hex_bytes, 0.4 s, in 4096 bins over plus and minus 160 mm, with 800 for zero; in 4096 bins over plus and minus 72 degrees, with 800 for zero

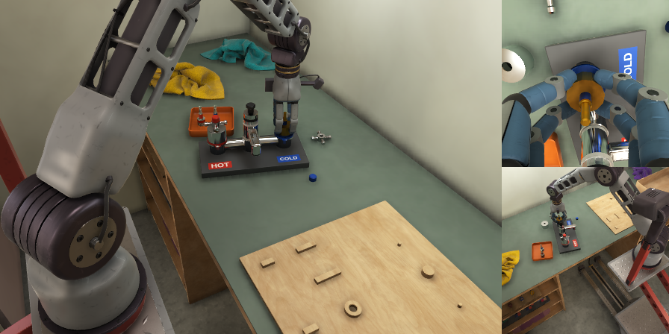R 85 608 913, 0 100 -1, 2 -1 -100, 17, tips 19 -16 146, 18 17 146, -18 16 146, -18 -17 146. Base. Camera 690, 0 64 77, 100 1 0

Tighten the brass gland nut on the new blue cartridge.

7F98078058027FEA6ADA680E70886C7FA9788A77FA95989A7FA6968AD800800800
